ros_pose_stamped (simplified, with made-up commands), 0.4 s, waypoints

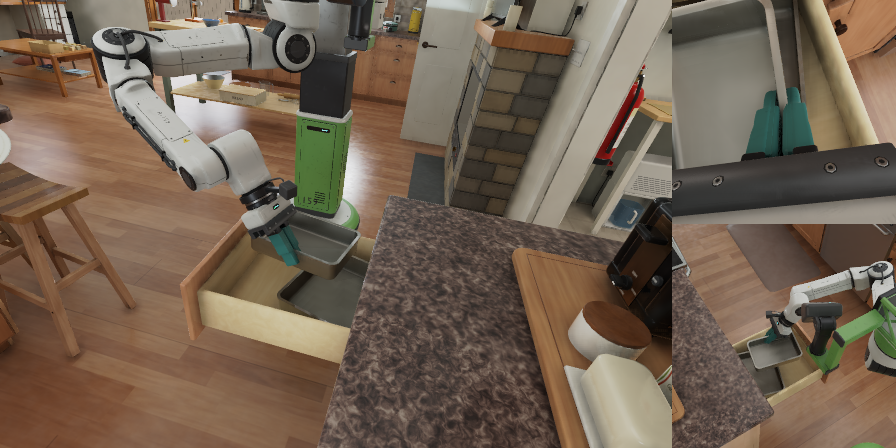R 738 170 156, 12 56 -82, 98 -20 1, 7. Camera 1270 350 611, -82 -16 -55, -25 96 9
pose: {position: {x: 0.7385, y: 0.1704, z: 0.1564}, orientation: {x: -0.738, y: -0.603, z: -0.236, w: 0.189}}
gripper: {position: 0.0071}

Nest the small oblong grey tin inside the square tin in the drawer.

pose: {position: {x: 0.7383, y: 0.2111, z: 0.0951}, orientation: {x: -0.757, y: -0.581, z: -0.237, w: 0.183}}
gripper: {position: 0.0002}
